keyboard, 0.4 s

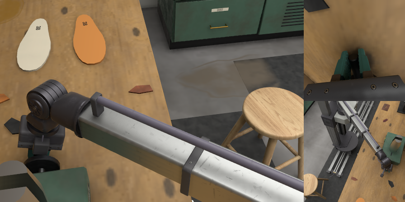R -272 718 520, -32 95 -5, 93 32 15, 19. Camera 1621, 0 72 69, 100 0 0

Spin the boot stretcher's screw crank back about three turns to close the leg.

> d21 f1 w3 l1 x2
